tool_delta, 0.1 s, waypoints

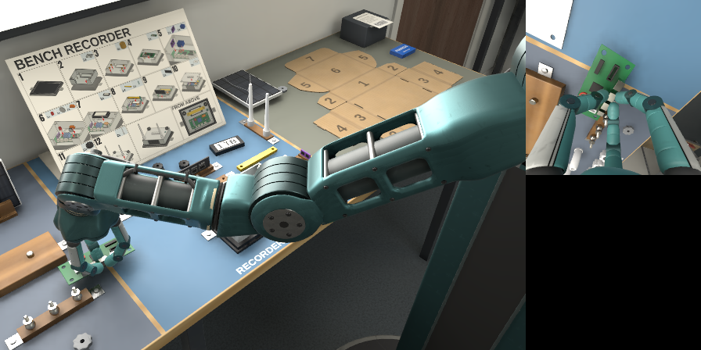R -275 636 512, 0 100 0, 64 0 -77, 10, tips 0 -17 153, 10 6 151, -10 6 151. Base. Camera 1486, 0 65 76, 100 -1 0

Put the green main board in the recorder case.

R508509484500500499490t500513494i493493495m508492495 B500500500
